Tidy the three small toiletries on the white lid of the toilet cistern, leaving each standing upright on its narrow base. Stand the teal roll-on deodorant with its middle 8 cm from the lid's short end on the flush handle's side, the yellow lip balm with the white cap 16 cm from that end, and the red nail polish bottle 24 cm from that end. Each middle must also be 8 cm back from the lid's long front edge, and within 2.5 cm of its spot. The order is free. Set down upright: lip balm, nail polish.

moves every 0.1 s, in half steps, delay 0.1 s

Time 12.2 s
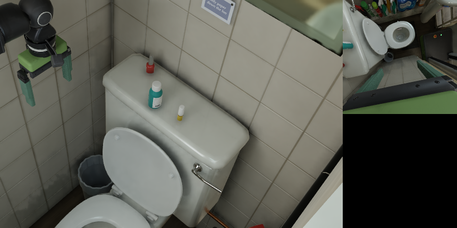C552 R445729437500600500434500424110e426662420

hold
R507500504501496499500
R517500508505488494497
R533498517508478488500
R549498523512470484496
R559494530513464480500
R564492531513462477494
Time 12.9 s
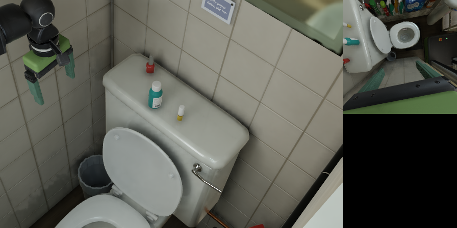C552 R449729439505600504443507418103e427662420

R565490530512460475500
R565488530510460474494
R566484528509460473500
R565482527509462470495
R563480526509462470500
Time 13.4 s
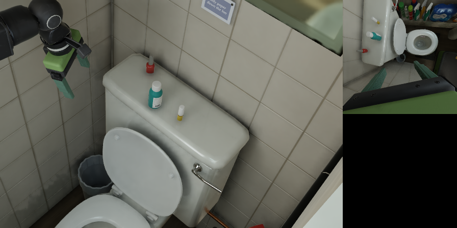C552 R465727446521596517475523406086e432662418

R563478526506462470496
R565476524504462469500
R565474524503464467500
R562470521501466466500
R560468520500466465500
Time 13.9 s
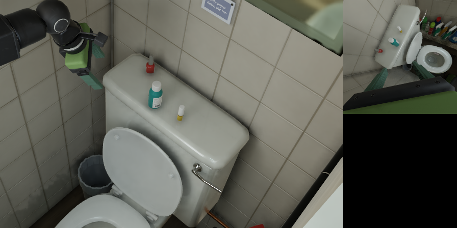C552 R479722452536589529509527404082e436662417

R562466519498466463500
R562464519498468463497
R560462517496468463500
R557460515496470463500
R556458513494470462500
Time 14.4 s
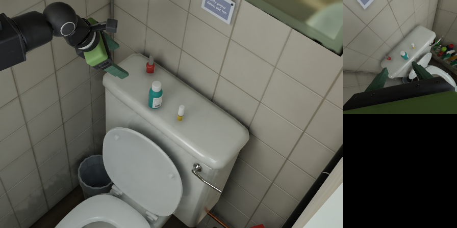C552 R491715455548579537536521409079e438662415

R557456512493472461500
R551460509493476464500
R540466507494482471500
R526476505496488480500
hold
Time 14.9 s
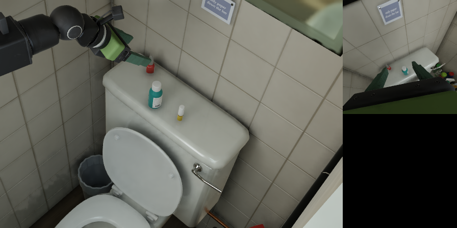C552 R502707458560566544557502418079e442662413

hold
hold
hold
R500502500
R500508500e499510501
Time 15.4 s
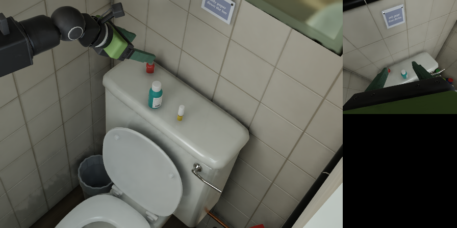C552 R503706458561565545559500419079e442662413

R500520500e499520501
R500532500e497534500
R500544500e500544500
R500556500e501550501
R500566500e504554504
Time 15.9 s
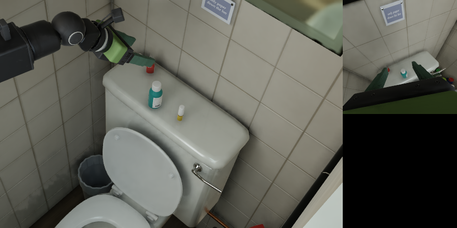C552 R503710458561565545559500419079e442667413

R500568500e504556504
R500566500e503556503
R500562500e501556501
R500562500e501556501
R500562500e501556501
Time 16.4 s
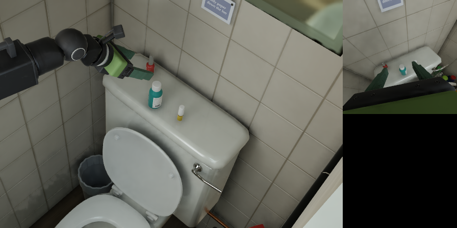C552 R503724458561566544559500419079e443679414

R500562500e501556501
R500562500e500556500
R500560500e500556500
R500560500e500556500
R500560500e500556500
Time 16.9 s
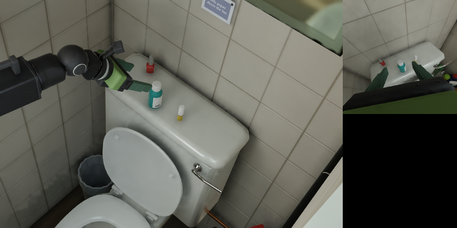C552 R503737458561566544559500419079e443694414

R500562500e501556501
R500562500e501556501
R500562500e501556501
R500562500e500556500
R501562499e501556501
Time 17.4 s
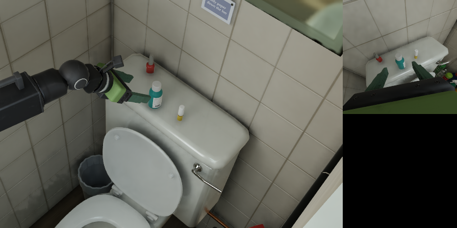C552 R503749458561566544559500419079e443704414

R501560499e500556500
R500562500e500556500
R500558500e499556501
R500552500e496556499
R500542500e494548497
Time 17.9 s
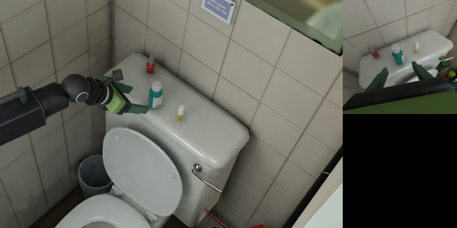C552 R503761458561566544559500419079e443717414

R500528500e496534499
R500514500e499516499
hold
hold
hold
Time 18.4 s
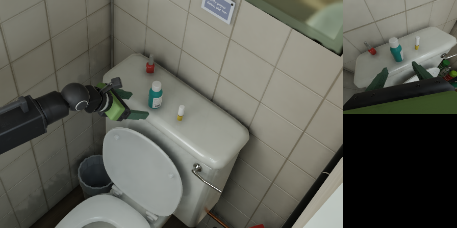C552 R503767458561565545559500419079e442723413

R513502509
R529506521499500501500
R553510537496500504500
R569514549495500506500
R570514551
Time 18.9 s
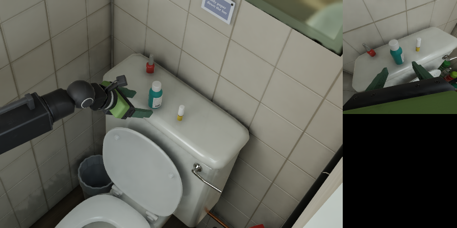C552 R508768461561566544559500419079e447723417

R561510545496500504500
R544508532
R529502521
R515502511499500501500
hold
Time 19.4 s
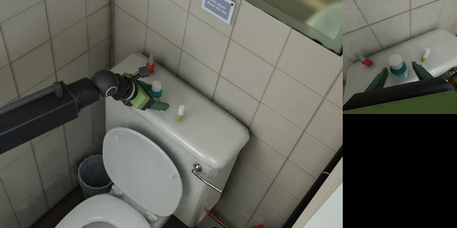C552 R520770470559569542559500419079e460724427

hold
R500500500500500500460
R500500500500500500460
R500500500500500500460
R500500500500500500460
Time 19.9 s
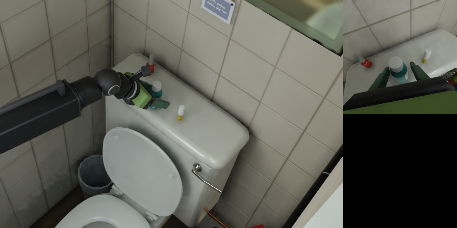C552 R520770470558570542559500419054e461723428

R500500500500500500460
R500500500500500500490
R500498500501500499490
R500494500503500497490
R501488501505500494500
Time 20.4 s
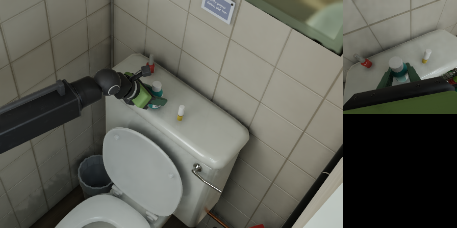C552 R520770471558569542559500419040e461723427

R501476501508500488500
R504466501511500485500
R501466501511500485500
R501472501509500487500
hold
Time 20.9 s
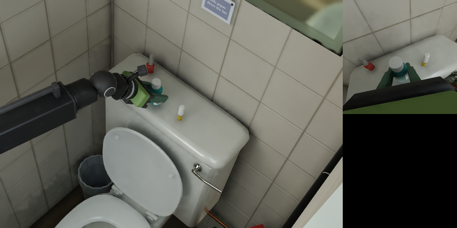C552 R521765471563562546559500419040e458723425

R500492500
hold
hold
R505500483500502500500
R508500461500504500500
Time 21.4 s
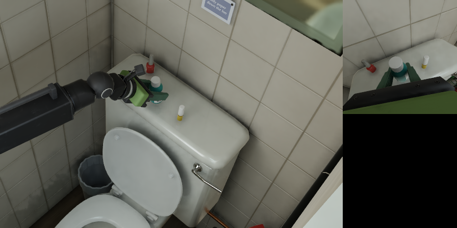C552 R521763471565559547559500419040e457723424

R518500427500508500500
R527500397500512500500
R540500379500514500500
R553500377500516500500
R569500392500516500500
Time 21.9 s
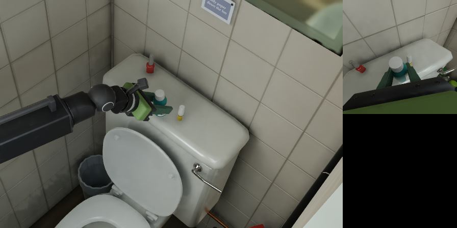C552 R525763455568559543554500416040e459723413

R584500414500514500500
R604500446500512500500
R618500472500510500500
R624500495500508500500
R618502508499506501500
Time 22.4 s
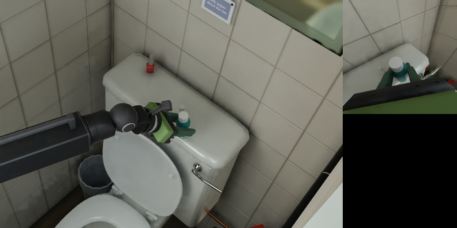C552 R547763438572560536545500411040e479723403

R602512513496504504500
R584520515493502510500
R557526512493502513500
R534528507493502513500
R516522504495502512500
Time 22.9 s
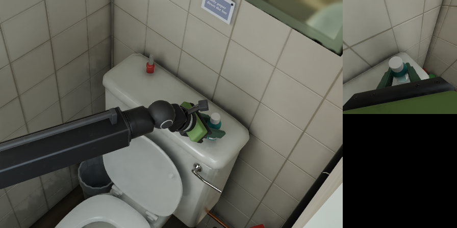C552 R566767440569565532543500410040e498723408

R504516501496500510500
R501510501
R500506500499500504528
R500504500499500501500
hold
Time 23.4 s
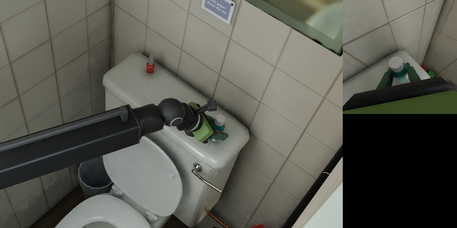C552 R567770441565569531542500409046e501723410

hold
hold
hold
R488500495
R471498487
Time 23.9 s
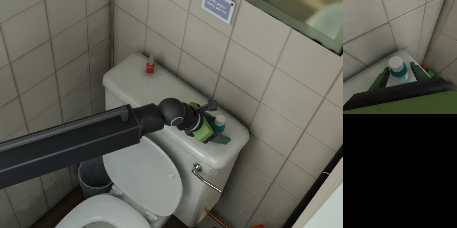C552 R567770441565570530542500409068e501723410

R441498478501500499500
R417496472501498499496
R396496475
R386496479500496497493
R379496490500494497500
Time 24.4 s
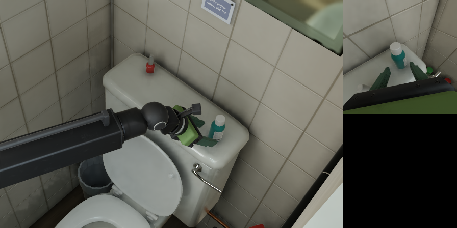C552 R554769437566569531543500410064e488723405

R381496499501494499500
R389496515501492499500
R401498531501492499500
R427498550501490499500
R456498557501490499497
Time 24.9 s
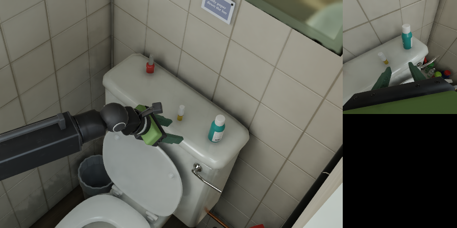C552 R528768439565567535548500412057e461723403

R485500554
R503500541
R508500524
hold
hold
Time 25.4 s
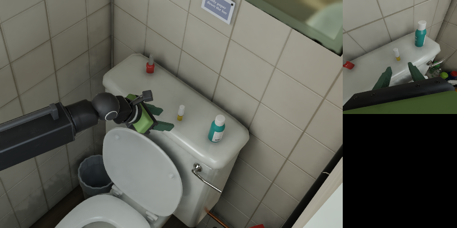C552 R525768448564567538551500414054e461723409

hold
hold
hold
R512502505
R525506515499500501500
